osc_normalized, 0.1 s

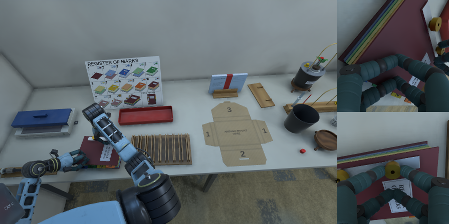R 515 -125 71, -7 6 -100, -65 -76 0, 16, tips 19 -16 130, 19 16 130, -19 5 126, -19 -5 126. L 481 7 53, 21 -64 -74, 22 -70 68, 0, tips 19 8 129, 19 0 123, -19 -2 121, -19 6 128. Base. Camera -27 -234 909, 53 -24 -81, -46 -89 -3

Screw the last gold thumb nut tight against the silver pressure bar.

[0.002, 0.005, -0.001, 0.002, 0.001, -0.053, 0.61, -0.001, -0.013, 0.001, 0.000, 0.012, 0.001, 0.000, 0.013, 0.002, 0.000, -0.012, 0.001, 0.000, 0.000, 0.000, 0.000, 0.000, 0.000, 1.00, 0.000, 0.040, 0.017, 0.000, -0.051, 0.022, 0.000, -0.045, 0.026, 0.000, 0.049, 0.032, 0.000, 0.000, 0.000]
